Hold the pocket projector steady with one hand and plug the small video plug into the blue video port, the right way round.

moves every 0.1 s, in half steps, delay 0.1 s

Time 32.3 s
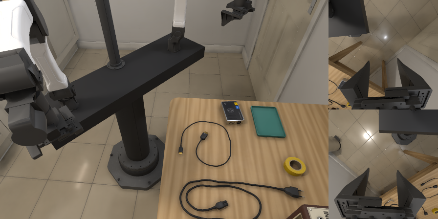C547 R418625344499600502573499569075 L574625512500600499571501571075

hold
R517510502501504498500 L500502482497502496500
R540524505502508496496 L499504454495504493500
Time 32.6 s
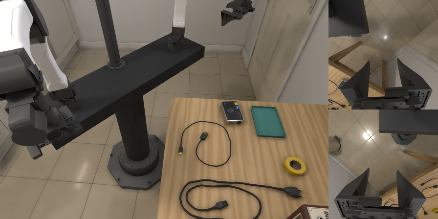C547 R418625344499600502573499569075 L574625512500600499571501571075

R566536507499516497500 L494510420491510491500
R588546508495522502496 L489518386488516489500
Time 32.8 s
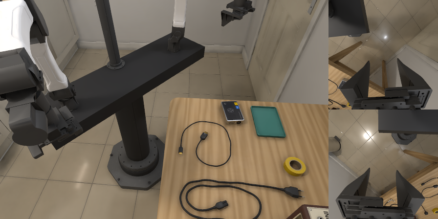C547 R420625344499600502573499568071 L574625510500600499572501569075

R600552511492530503500 L484528366486518493500
R605556514490536502497 L487540356486518497500
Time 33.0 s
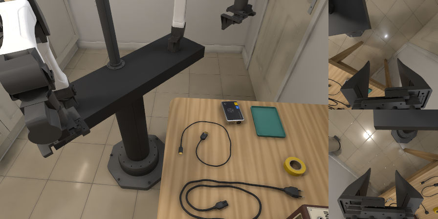C547 R424627345499600501574500567067 L574626504500600498575501566075

R606554517487540500500 L494542348485516499500
R607554515487542500496 L504536340484516496500
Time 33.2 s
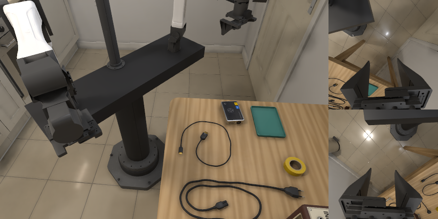C547 R434630347500600499578501562064 L572629492501600496581502559075

R612550511483544498500 L505538338484516496500
R618546503482544495496 L505536338485516494500
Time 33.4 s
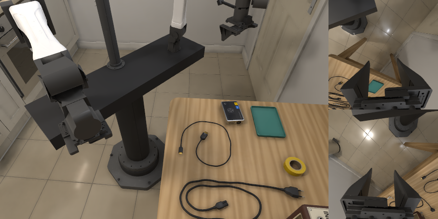C547 R442633349500600497582502557060 L571631482500600494584503554075

R622546500481544493500 L505528338482516491500
R621550502481544493496 L506530336480516490500
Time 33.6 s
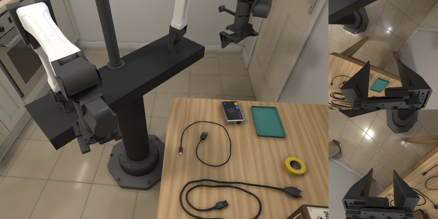C547 R449636350501600494586502550056 L570634472500600492587504549075

R623550501481544493500 L502536336481516493500
R626548500481544493497 L501542338483518493500
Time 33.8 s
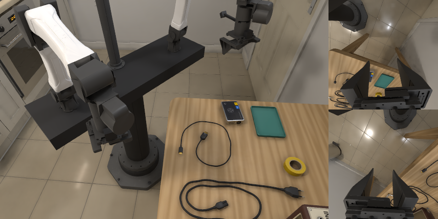C547 R455638352501600492589502545052 L570635464501599490590504544075

R632546499481544493500 L498544339483518493500
R636546494480544490496 L494544339483520493500
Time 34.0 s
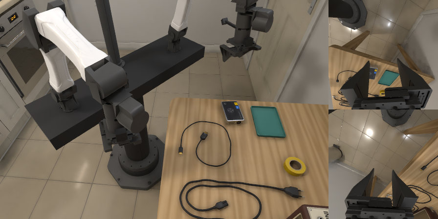C547 R465643354501599489593503536049 L569639451501599487592504538075

R635544496480542490500 L492542338482520495500
R630544502482542491496 L490542337482520495500
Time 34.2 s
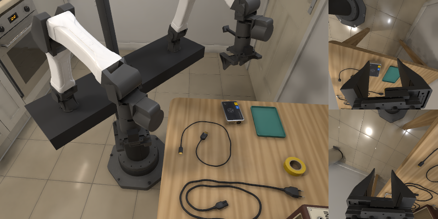C547 R474646355501599486596503529045 L568642441502599485595503532075

R624544504482542491500 L493542336482522495500
R621546506482542491496 L494542339482526495500
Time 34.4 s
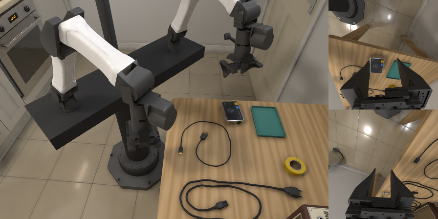C547 R482649356502599483598502522041 L567645430502598482596503527075

R619552505484542492500 L486546349486528497500
R621560506484540492497 L478550360491528500500
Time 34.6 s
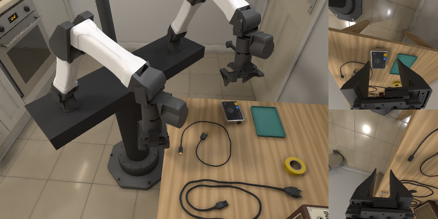C547 R490652357502598480599501514037 L567648420503598479598502521075

R614562505484538492500 L474554372493528501500
R602562508486534493500 L477558380495526502500
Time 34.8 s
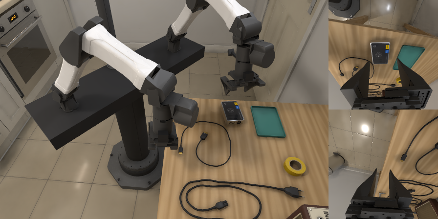C547 R498656358502597478600500507034 L566650409503597476599501515075

R582556507488530494500 L479556401496522503500
R563550504489526494500 L481554425499518502500
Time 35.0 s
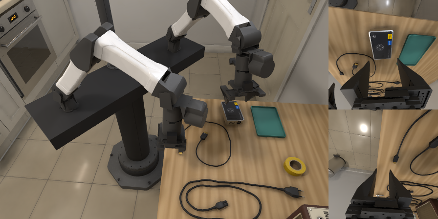C547 R503659359501597476600499502034 L565653402503596474599500511075

R545542496 L481550454503514504500
R532536494 L480544478
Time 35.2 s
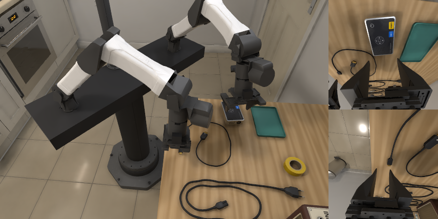C547 R509663361501597474600498495034 L565657394502596471600499506075

R525528491 L481536493506510505500
hold
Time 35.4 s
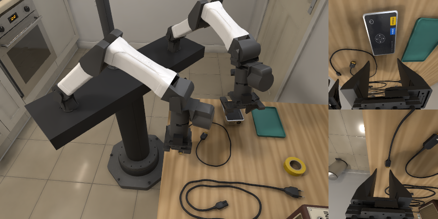C547 R510665361500596474600498492034 L564659392502596471600499505075

hold
R519512494495504497500
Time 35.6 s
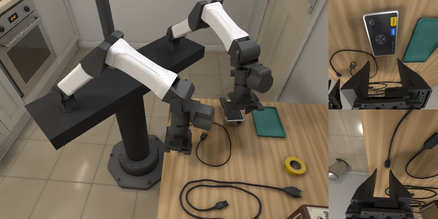C547 R510666361500596474600498492034 L564659392502596472600500504075

hold
R516512495
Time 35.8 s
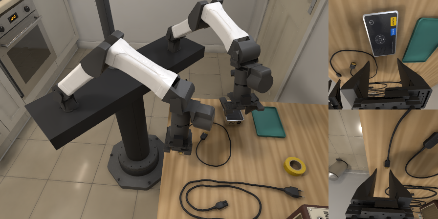C547 R510666360500596473600497491034 L564659392502596472600499504075

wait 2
R519516516500494500500 L497536514508504511500
R521518533504488500500 L507552526510502516500
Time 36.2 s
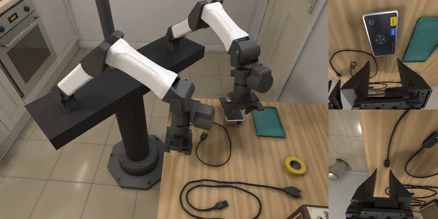C547 R510666360500596473600497491034 L564659392502596472600499504075

R527524539505486498500 L512562529
R532528537505486498500 L512562524506502514500
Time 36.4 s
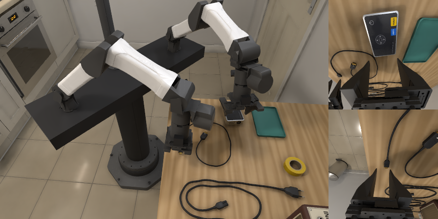C547 R511666361500596473600497491034 L565660393501596472600500504075

R531528527505488496500 L512554520
L504546513
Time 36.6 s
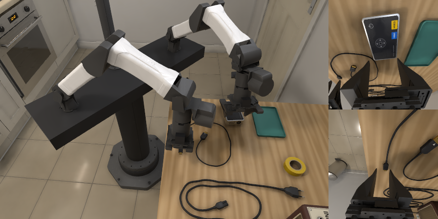C547 R512667364501597474600498494034 L566663394498596473600503504075

R522518509
hold
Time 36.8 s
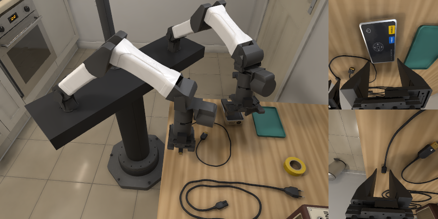C547 R513668365501597475600498495034 L567664395497597474600504504075

hold
hold
